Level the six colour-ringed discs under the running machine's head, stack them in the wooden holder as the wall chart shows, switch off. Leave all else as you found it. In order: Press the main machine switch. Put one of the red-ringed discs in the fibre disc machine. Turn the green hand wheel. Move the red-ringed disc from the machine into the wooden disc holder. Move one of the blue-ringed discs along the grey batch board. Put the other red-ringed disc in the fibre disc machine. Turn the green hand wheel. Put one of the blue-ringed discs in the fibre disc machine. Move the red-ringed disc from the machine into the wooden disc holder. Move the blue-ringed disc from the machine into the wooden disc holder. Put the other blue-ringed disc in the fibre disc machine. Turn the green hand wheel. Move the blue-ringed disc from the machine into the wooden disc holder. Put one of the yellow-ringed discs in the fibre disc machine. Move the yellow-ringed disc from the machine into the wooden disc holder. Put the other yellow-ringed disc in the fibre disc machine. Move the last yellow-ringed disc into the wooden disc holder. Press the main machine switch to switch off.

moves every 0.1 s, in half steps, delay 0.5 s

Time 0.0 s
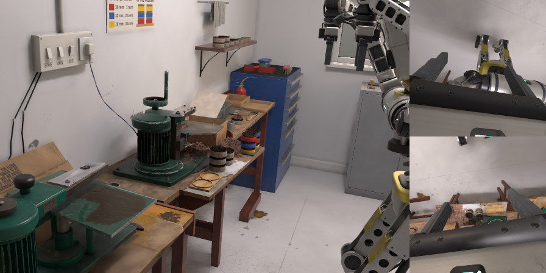C518 R619553664500600500473500404110e669524709 L624548595500600500527500596110e662528544

hold
B504500495
B515500484
B530499469
L492502505 B543498455
R494502506 B552497445
B557497439
B557497438
L499500502 B553497443
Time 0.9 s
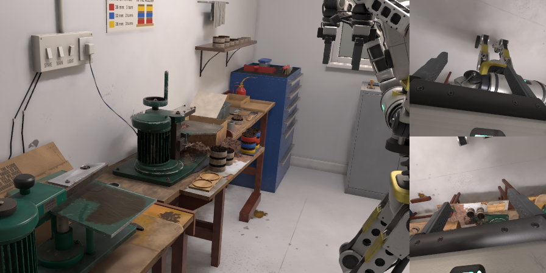C518 R615553670499600500468500405110e667524712 L617548600499600500532500595110e651528548

B546498451
B535499463
B520499478
B508499493
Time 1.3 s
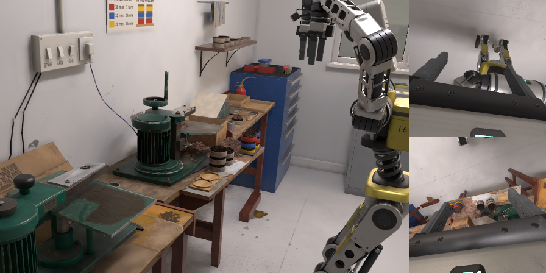C518 R599553694500600500452500413110e658524726 L588548625500600500548500588110e613528567

R504498493 L507498493 B508500502
B519501507
B533501510
B545500513
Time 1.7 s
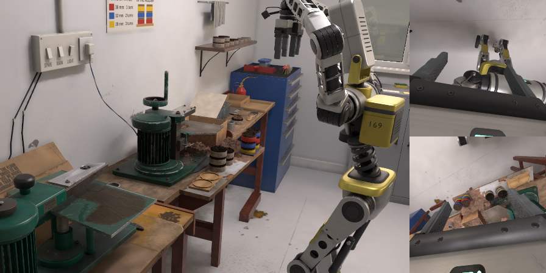C518 R591553711500600500442500419110e654524735 L572548644500600499558500581110e591527583

R497502505 B553500515
B559501517
B562501518
B562501518
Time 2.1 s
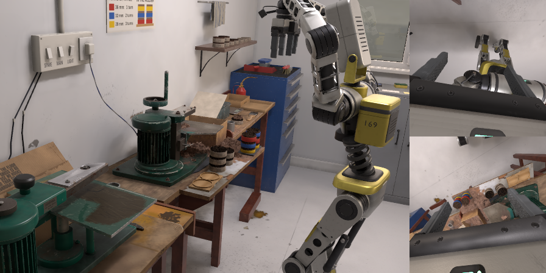C518 R584553713500600500443500418110e646524740 L567548646500600500557500582110e585528586

B559501517
B553501516
B545501514
B534501511
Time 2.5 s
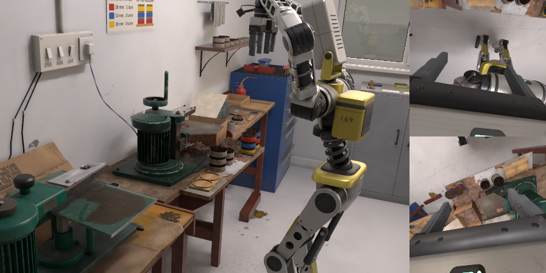C518 R560553724500600500447500415110e621524753 L546548656500600500553500585110e568528597

B522500507
B510500503
hold
hold
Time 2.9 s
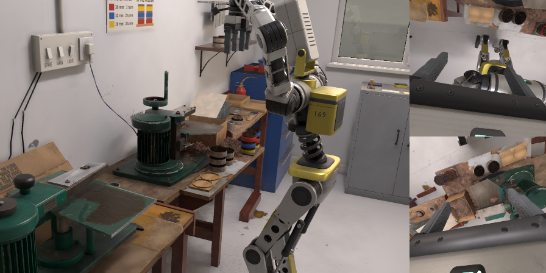C518 R536553733500600500451500413110e596524765 L526548664500600500548500588110e551528606

hold
hold
hold
hold
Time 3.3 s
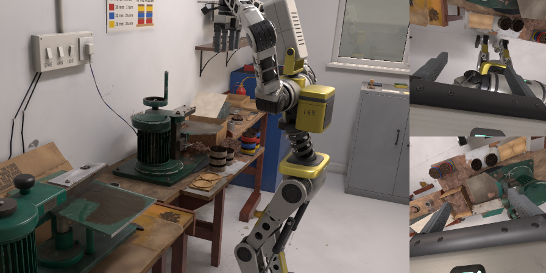C518 R531553735500600500453500412110e590524768 L521548666500600500547500588110e547528608

R514506500495498492490 L486502503522476495460
R529510499491496487500e497512527 L470502510542452489460
R534512498489494484500e495518535 L464500508550444484460
R537514502490494482500e497516531 L463496510550444482460
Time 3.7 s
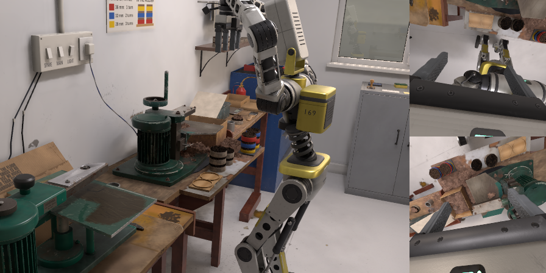C518 R531553735500600500453500412110e590524767 L521548666500600500547500588110e547528608

R538514503488496481500 L461494509547444478460
R542516501487496480500 L461492506546444472469
R544518502485496479500 L459490505545444470500
R547520504485496476500 L457486504546446468500
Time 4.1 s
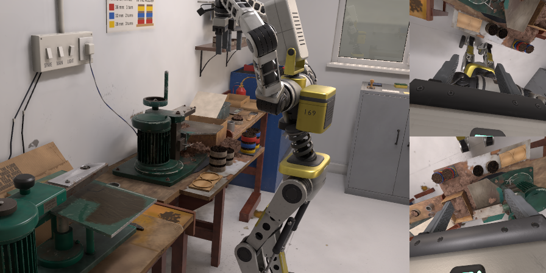C518 R536555735508600495455499411100e590526772 L516548667503597526519474595059e546533601

R551524506484496473500 L457484501547448463500
R555528507484496473500e503530547 L455484500546448461500e503548466
R558532509483498470500e489560566 L453482496546448458500
R560536514483502468500e470594581 L452482493545452455500
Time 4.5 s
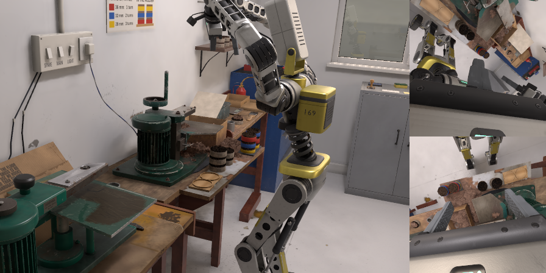C518 R545559735523596486458497409100e590529779 L507547669503580560472443577000e545543591

R556542519483506468500e471618583 L448482493547454452500
R552548523483510468500e482626574 L445482489550454451500
R548554526484514469500e500624564 L446480485551456450500
R543560530486518470500e524610556 L447480483551458450500
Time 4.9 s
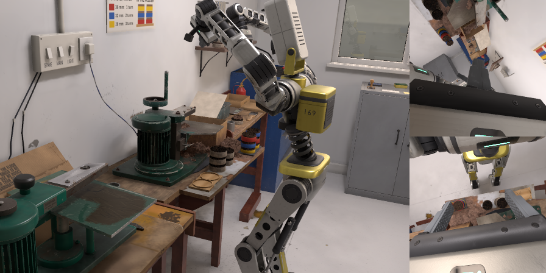C518 R558565737543587475459494409100e590538791 L497543668494554584430438535000e545554584

R533566533488522474500e548588547 L444484481554460449500
R525570535492526479500e567568540 L441486477557464448500
R517574537496530481500e577552532 L439488473557466448500
R509576539498534485500 L437490472559468448500
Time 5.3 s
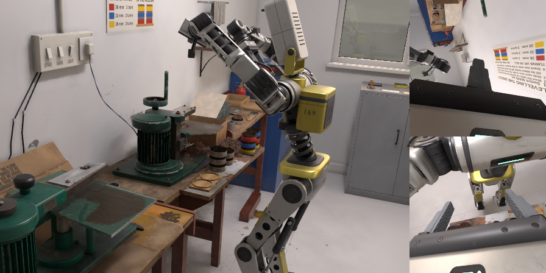C518 R569575741560570461451493413100e587564807 L486539666477525594407465487000e547564579

R500576540502536489500 L437492472561470449500
R495576542504536493500 L437496469562472452500
R490576541506538494500 L438500467565474454500
R487574539507538497500 L439502466568474456500
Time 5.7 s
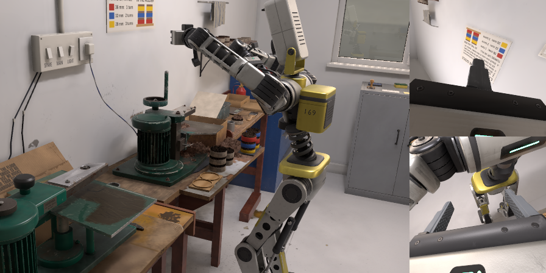C518 R575591749561556444434498425100e601580816 L473535661456499590411516456000e553566577

R485572538508536498500 L437506465569476459500
R485570538510536499500 L436510466568480460500
R484568537512536503500 L438514467571482462500
R483564534514534504500 L440518467574484466500
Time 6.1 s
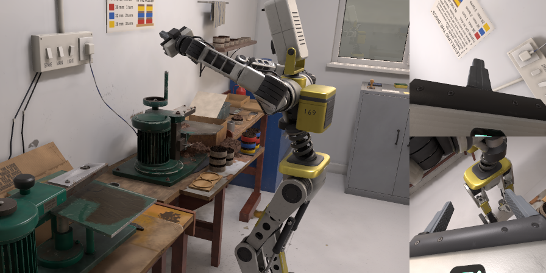C518 R575608758547553429415504447100e617588819 L459534654434480572437567461000e553567576

R484560533512530503500 L441522470573486471500
R485556531512528503500 L441524470573486471500
R489552529512526503500 L442528472574488473500
R490548527512524503500 L444532476575488479500
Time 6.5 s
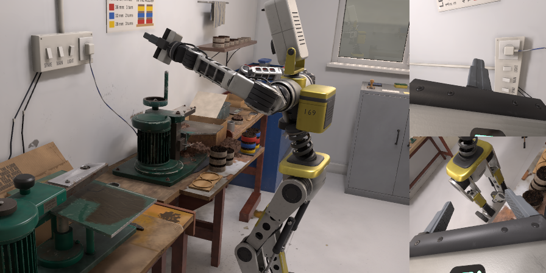C518 R571624767526558423404507473100e629591818 L445537647416471547467594498000e544574577

R489544524512522503500 L446536477576490482500
R490542522512520503500 L446540480576492484500
R492538521511520505500 L449542484577494487500
R493536519511518505500 L451544488576496492500
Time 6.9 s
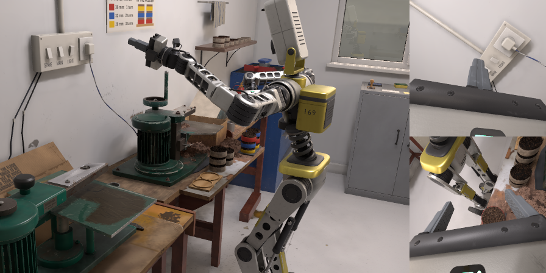C518 R568635773510565425400507493100e634592817 L434541641407471525484589543000e533583580

R495534518512518503500 L453548489577498494500
R494530517510516504500 L458546492570500497500
R498518511506508502500 L474530496543500499500
R500506504
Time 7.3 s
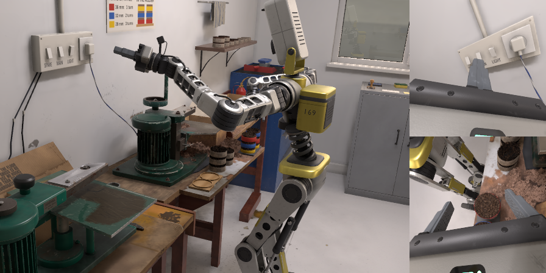C518 R566646778494572431401503512100e640592816 L420551636403477500489546588000e520591588

L500498500503500499500
hold
hold
L471494498
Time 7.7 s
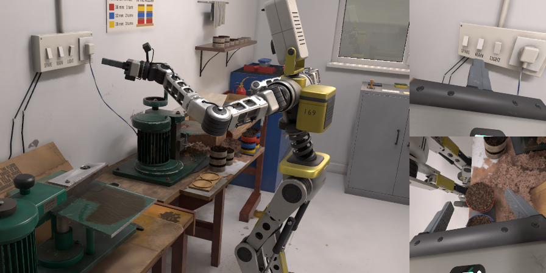C518 R565652782486576437403500523100e643592815 L411560635402482490490501599000e514597594

L442490494
L429490495
L432488495
L434486496
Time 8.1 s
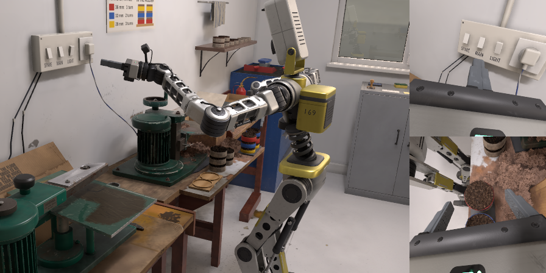C518 R565652782486577437403500523100e643592815 L411559635402483490489500599000e513597594

L432488495499498502500
L431488494
L435488494
L452492500
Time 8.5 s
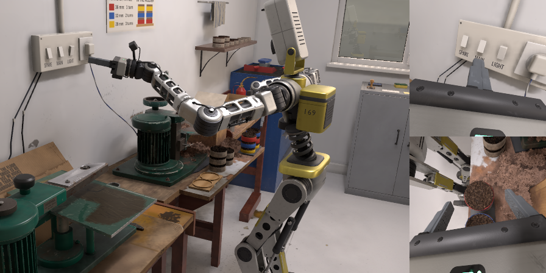C518 R565652782486577437403500522100e643592815 L397557633402483490489500599000e505599604

L470498507
L476500508
L476496508500500500500
L481498507
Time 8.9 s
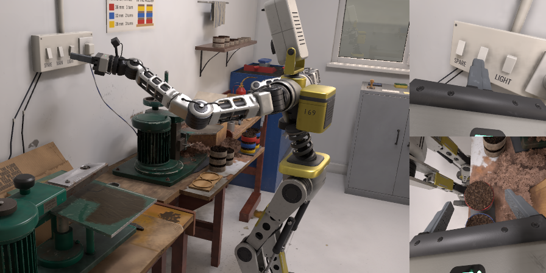C518 R565652782486577437403500522100e643592815 L382554632402482489489500599000e498596618

L488498504
L502498497
L520498491
L537498486
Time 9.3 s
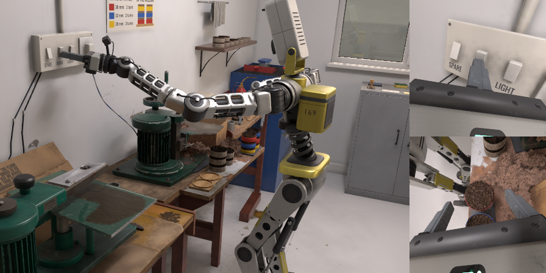C518 R566652782486577437403500522100e643592815 L378554633402483488488500599000e495593624

L546498487498502499500
L549504519495510490500
L551512558488518481500e523486453
L554516575486524477500e519484462
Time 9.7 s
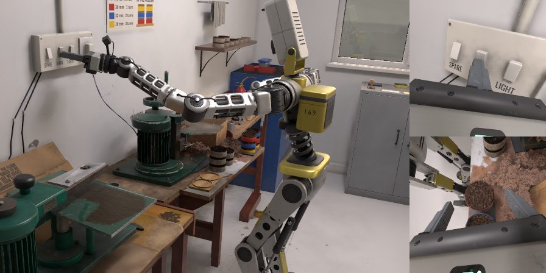C518 R565652782486577437403500523100e643592815 L379554633402483489489500599000e496594621

L556516576487524475540e514484474
L556518576487524475540e508484484
L555516573486526477540
L555516573485526476536
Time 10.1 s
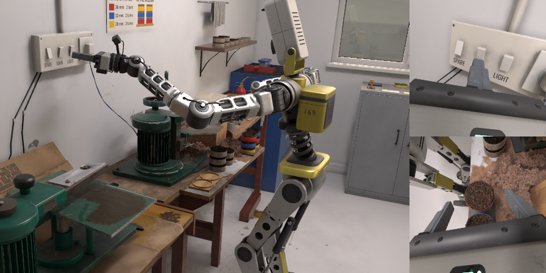C518 R565652782486577437403500522100e643592815 L390555637401489497496505600000e501595610

L556516571486524474500
L559516575487524475500
L559516575486524477500
L558516573486524477500
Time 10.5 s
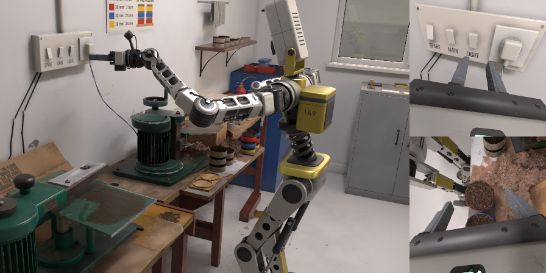C518 R565652782486577437403500522100e643593815 L403559654402508515516514598043e504592605

L558514573487524475500
L559514571487524475500
L559516571487524475500e486480529
L560516569487524475500
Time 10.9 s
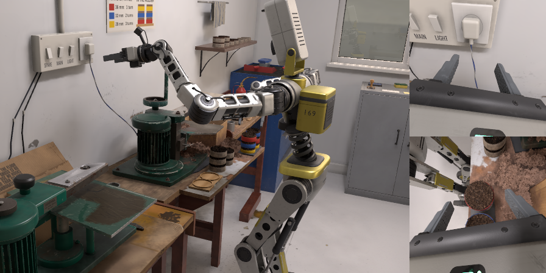C518 R565652782486577437403500522100e643593815 L416562670409528531537520591070e502590608

L560514569486524477500
L560516569486524477500
L562516570487524475500
L562514570487524475500
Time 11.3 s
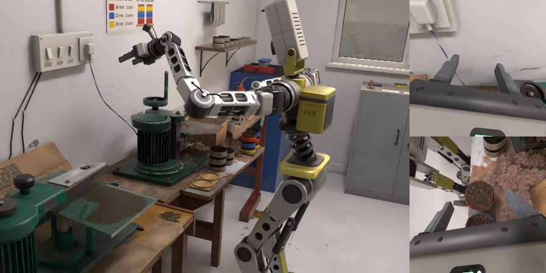C518 R565652782486577437403500522100e643592815 L429566686423548542556520580070e499586614

L561514567486524477500
L561514567486524477500
L561512567487524475500
L564514567487524475500
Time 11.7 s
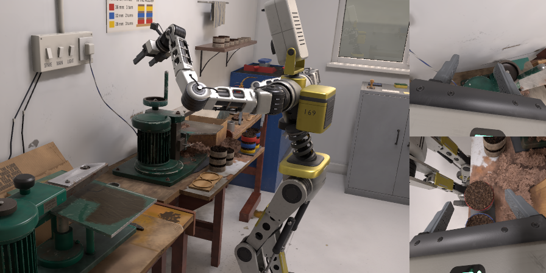C518 R565652782486577437403500522100e643592815 L443569701442565549573515566070e495582625

L560512562488522478500
L536506537492514486500
L511502512
hold
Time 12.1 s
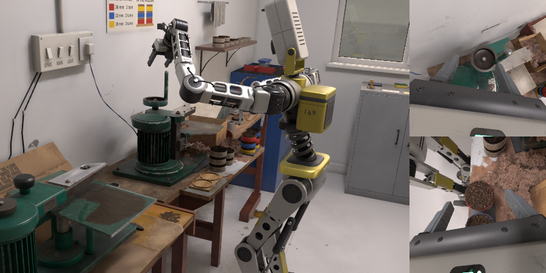C518 R565652782486577437403500522100e643592815 L456572716464579550586507550070e493578639

hold
hold
hold
hold
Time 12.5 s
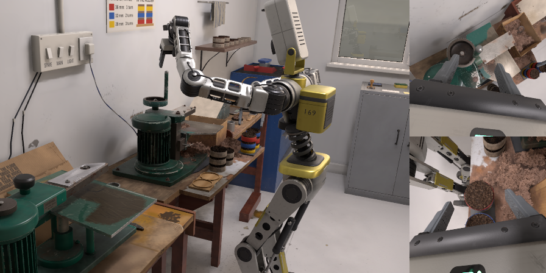C518 R565652782486577437403500522100e643592815 L465574725479585548591500540070e493576648

hold
hold
hold
hold
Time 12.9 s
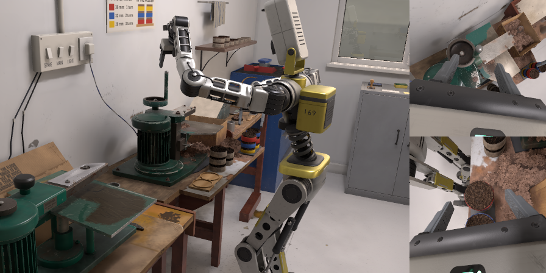C518 R565652782486577437403500522100e643592815 L465574725479585549591500541070e492576647

hold
hold
hold
hold
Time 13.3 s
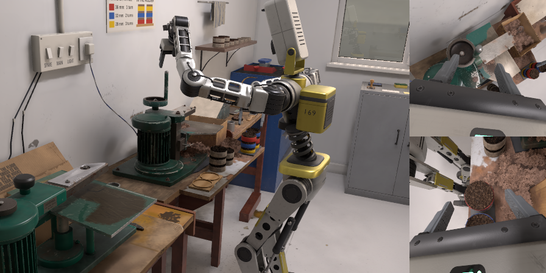C518 R565652782486577437403500522100e643592815 L465574725479585549591500541070e492576647

hold
hold
hold
hold
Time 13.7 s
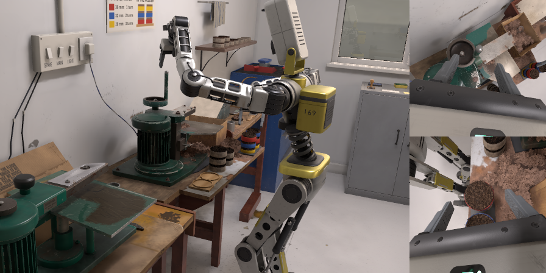C518 R565652782486577437403500522100e643592815 L465574725479585549591500541070e493576647

hold
hold
hold
hold
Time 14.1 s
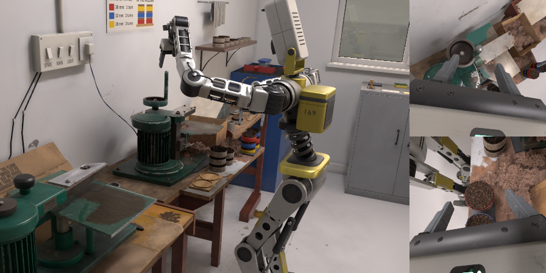C518 R565652782486577437403500522100e643592815 L465574725479585549591500541070e493576647

hold
hold
hold
hold
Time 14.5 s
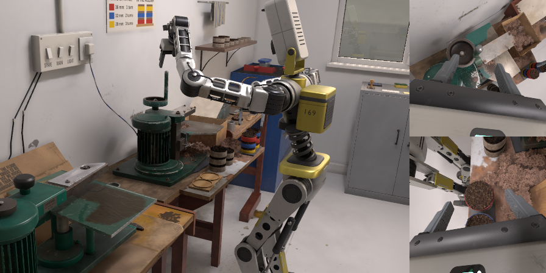C518 R565652782486577437403500522100e643592815 L465574725479585549591500541070e493576647

R498528489 L490536520500500500490e498512499
R496554476 L481572540
R494558475 L478588550
R495550478 L480580546
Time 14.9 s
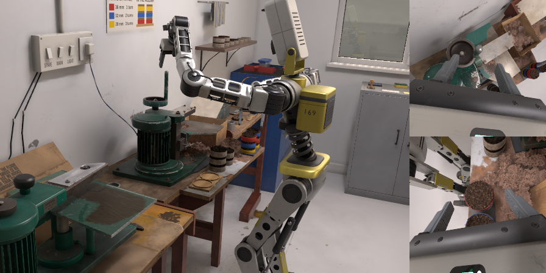C518 R565652782486577437403500522100e643592815 L465574725479585549591500541070e493576647

R496538483 L487558532
R499526490 L492532516
R500512496 L496512507
hold
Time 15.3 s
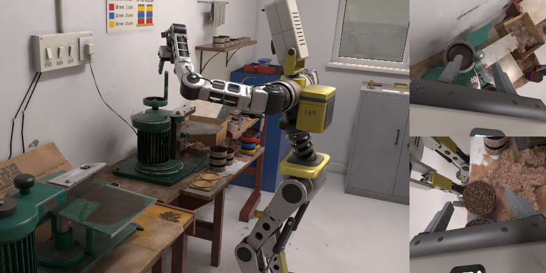C518 R564661778486577437403500522100e640594816 L461586732479585549591500541060e492582649

hold
R500500500500500500471 L500500500500498500460
L500500500500498500460
L500500500500500500460
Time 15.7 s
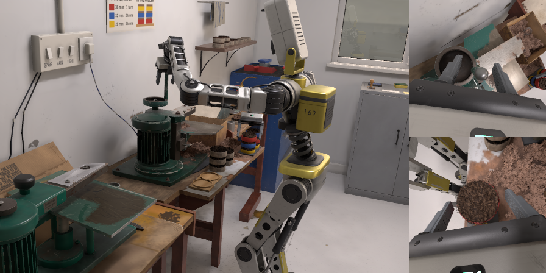C518 R564667776486577437403500522100e638596816 L459595737479585549591500541060e492586652

L500500500500500500482
hold
R500500500500500500494 L498500499500500500500
R500496500 L497500501
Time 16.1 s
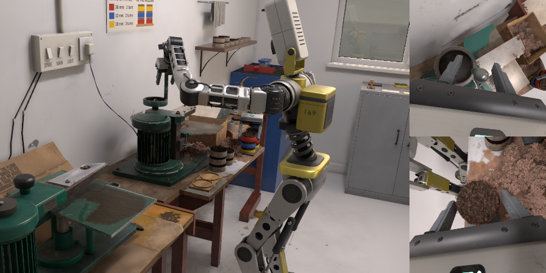C518 R564667776486577437403500522074e638596816 L459595737478585548591500541027e492586652

R500482500 L487500513
R497462501 L476500527
R488436500 L457500534
R480412494 L442500532
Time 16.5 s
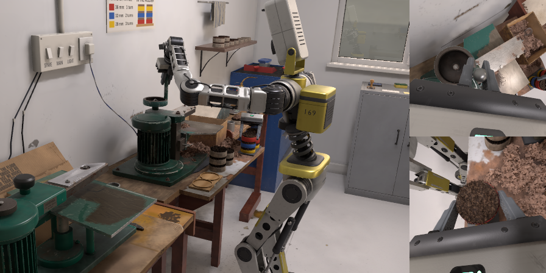C518 R564667776486577437403500523075e638596816 L460595737478585548591500541017e492586652

R461408487e479484508 L432500514
R439420480e451488514 L428500494
R422438474e428492516 L430500472
R412454467 L436500452
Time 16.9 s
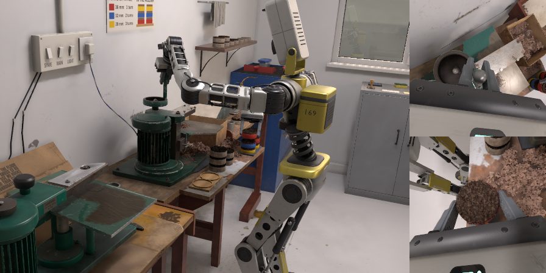C518 R563659775485577437403500523075e640595816 L456595742478585548591500541017e492584658

R402476464 L448500436
R399494464 L463500427
R399502464 L484500428
R401506466501500503500 L501500427
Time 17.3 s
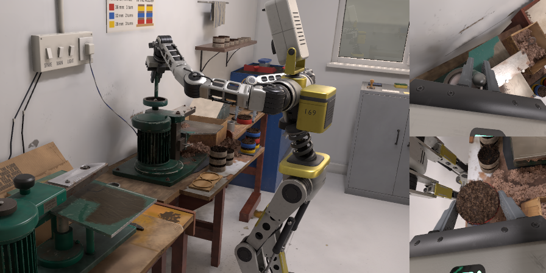C518 R552641772486577437403500522075e630592818 L444595745478585548591501541017e494580666

R399508464 L520500432
R407508467 L535500442e495516426
R444504481 L551500457e499518435
L565500473e501518451
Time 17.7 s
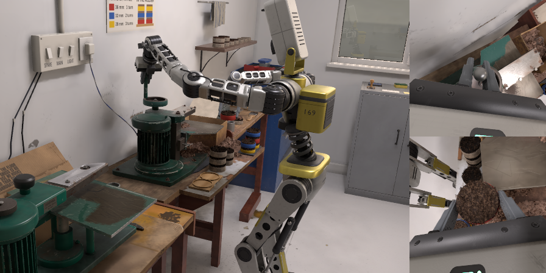C518 R530638765486577437402501522075e607593818 L437595732478585548591500541017e493581658

R502500501 L574500495
L576500518
R504498505 L573500546
L564500567
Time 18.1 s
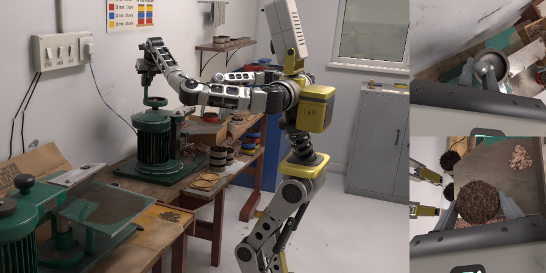C518 R511640758487577437402500522075e588595812 L442595720477584549590500543017e492585644

R502502508 L546500581
L522500578
R497502501 L502500563
L492500550
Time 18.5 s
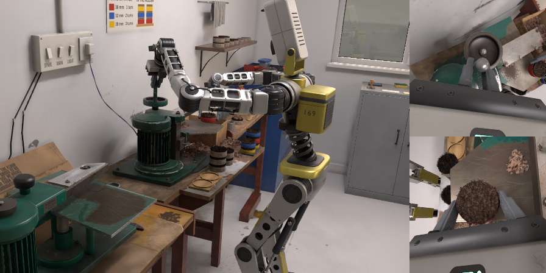C518 R511639757486577438402500522075e588595812 L454595718477585547590500544017e492588638

L489500536
L488500526502502501540
L492500516502502501540
L495500508500502500540
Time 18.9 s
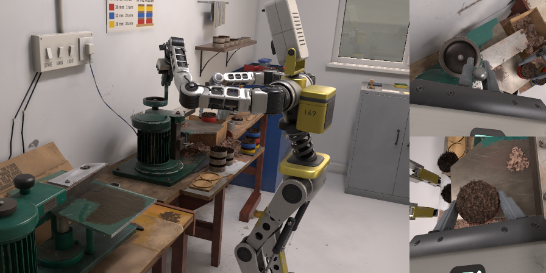C518 R512640758485577437402500522075e589595812 L461595733478585548591500542017e491587649

L499500502500502500510
L504496493
L516480463
L528464437
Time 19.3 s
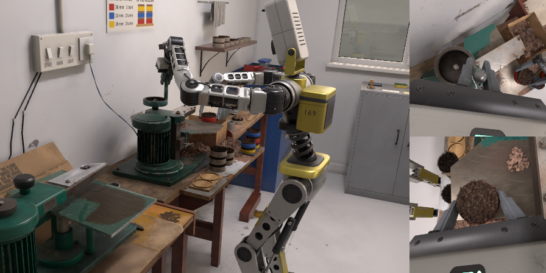C518 R511640758486577437402500522075e589595812 L459595738477585548591501542050e492586653

L522472450
hold
hold
hold
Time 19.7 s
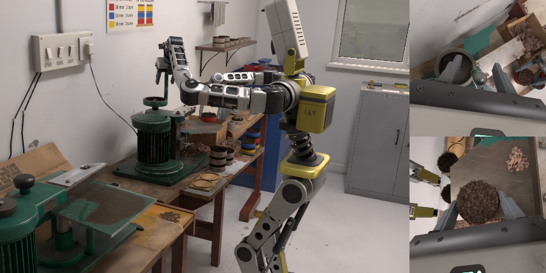C518 R511640758486577437402500522075e589595812 L460593735478585548591501541060e492586650

hold
hold
hold
hold
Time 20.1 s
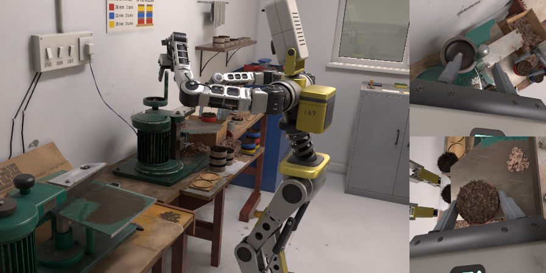C518 R511640758486577437402500522075e589595812 L463590729478585549591501541060e492585645

hold
hold
hold
hold
